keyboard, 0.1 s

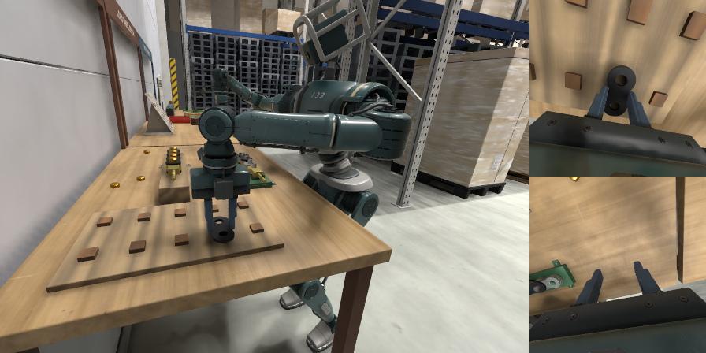R -213 144 1230, 0 100 -1, -28 1 96, 55. L -82 267 444, -1 100 1, 94 1 34, 34. Base. Camera 307, 1 33 94, 100 -4 0

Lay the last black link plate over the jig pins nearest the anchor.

L> d1 r9 w12 x34
